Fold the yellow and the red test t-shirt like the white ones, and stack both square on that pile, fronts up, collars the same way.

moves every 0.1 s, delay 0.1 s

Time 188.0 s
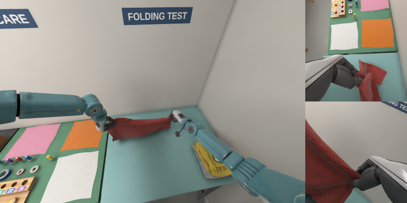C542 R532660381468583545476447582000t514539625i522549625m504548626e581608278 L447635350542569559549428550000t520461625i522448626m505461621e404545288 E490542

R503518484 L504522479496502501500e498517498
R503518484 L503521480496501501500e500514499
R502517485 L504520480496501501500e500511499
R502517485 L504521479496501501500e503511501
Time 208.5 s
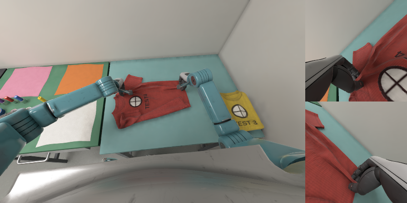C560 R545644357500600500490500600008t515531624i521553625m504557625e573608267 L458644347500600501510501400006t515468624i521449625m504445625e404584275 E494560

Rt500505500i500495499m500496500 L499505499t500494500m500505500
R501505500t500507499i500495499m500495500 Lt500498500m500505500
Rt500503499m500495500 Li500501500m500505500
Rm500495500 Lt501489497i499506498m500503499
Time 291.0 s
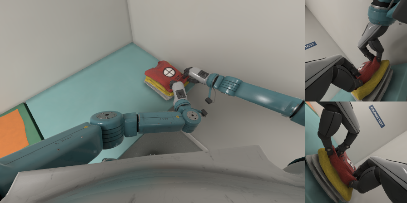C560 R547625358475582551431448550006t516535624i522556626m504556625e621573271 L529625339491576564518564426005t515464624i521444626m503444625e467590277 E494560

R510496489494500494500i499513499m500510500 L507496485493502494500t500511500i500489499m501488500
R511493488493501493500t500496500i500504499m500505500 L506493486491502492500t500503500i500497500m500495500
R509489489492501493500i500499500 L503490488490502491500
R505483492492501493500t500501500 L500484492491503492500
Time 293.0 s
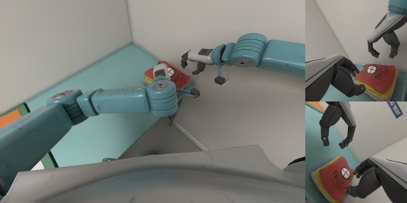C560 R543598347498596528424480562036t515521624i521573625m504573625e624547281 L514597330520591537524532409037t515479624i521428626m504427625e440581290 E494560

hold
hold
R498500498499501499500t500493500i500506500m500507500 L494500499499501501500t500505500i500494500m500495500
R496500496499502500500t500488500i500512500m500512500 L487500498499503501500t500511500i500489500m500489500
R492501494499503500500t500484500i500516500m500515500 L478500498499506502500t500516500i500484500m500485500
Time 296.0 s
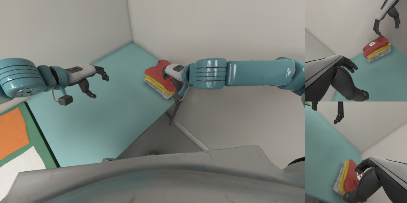C560 R521601327505599516450489586070t515504624i521589625m504589625e605558299 L448597321512599511459515410070t515496624i521411626m504411625e371552253 E494560

R500498497500501500500 B452510500
R500500500 B455509500
B466507500
B482504500
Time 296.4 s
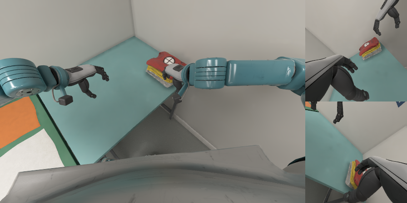C560 R521601328505599516451489586070t515504624i521589625m504589625e605558301 L448597322512599512459516410070t515496624i521411626m504411625e371553256 E494560

hold
hold
L500501502
hold
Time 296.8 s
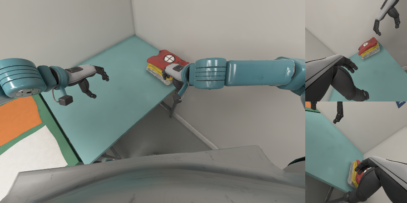C560 R521601328505599515451489587070t515504624i521589625m504589625e605558298 L448597322512599512459516410070t515496624i521411626m504411625e371552252 E494560

hold
hold
hold
hold
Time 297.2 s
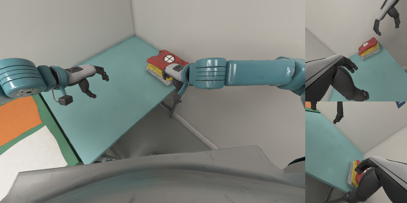C560 R521601328505599516451489586070t515504624i521589625m504589625e605558298 L448597322512599512459516410070t515496624i521411626m504411625e371552253 E494560

hold
hold
hold
hold
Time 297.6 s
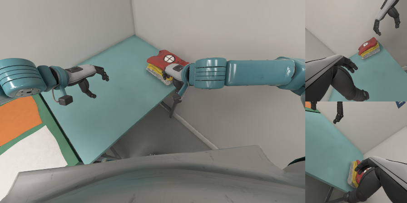C560 R521601328505599516451489586070t515504624i521589625m504589625e605558298 L448597322512599512459516410070t515496624i521411626m504411625e371552253 E494560

hold
hold
hold
hold
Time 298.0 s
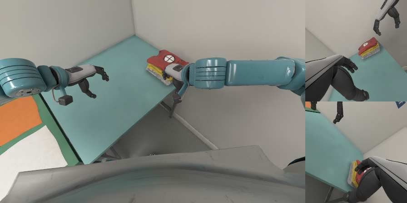C560 R521601328505599516451489586070t515504624i521589625m504589625e605558298 L448597322512599512459516410070t515496624i521411626m504411625e371552253 E494560

done
